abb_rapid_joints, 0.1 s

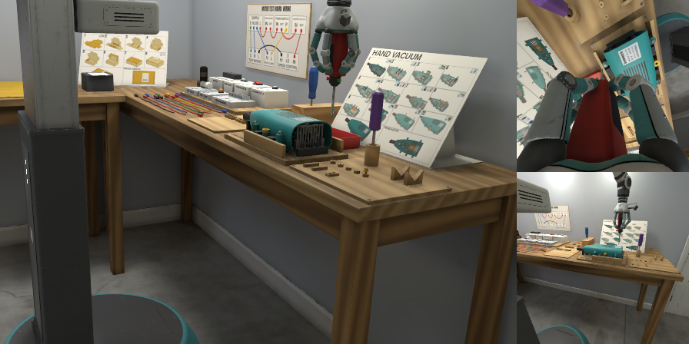R joints 35 40 91 0 48 -134, 544 -336 1073, 0 0 -100, -16 99 0, 39, tips 0 -27 146, 23 -7 145, 17 23 145, -15 22 145, -27 -8 146. Torso joints 856. Base. Camera -278 -1449 1179, 47 84 -27, 88 -47 4
MoveAbsJ [34.9,40.4,91.3,0.1,47.9,-134.4], vmax, fine, tool0;
g_MoveTo 38.7;
Set_thumb [0.0,-26.8,145.5];
Set_index [23.4,-6.6,145.4];
Set_middle [16.5,23.4,145.3];
Set_ring [-15.2,21.9,145.1];
Set_little [-27.2,-8.0,146.0];
Set_torso [855.7];
Set_base [0.0,0.0,0.0];

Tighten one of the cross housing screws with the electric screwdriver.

MoveAbsJ [35.5,41.0,91.4,-0.1,47.2,-134.8], vmax, fine, tool0;
g_MoveTo 23.8;
Set_thumb [0.0,13.8,113.0];
Set_index [-25.6,4.4,96.4];
Set_middle [-12.5,-19.6,99.3];
Set_ring [10.8,-21.1,98.1];
Set_little [24.8,8.0,90.0];
Set_base [-0.1,-0.2,0.0];
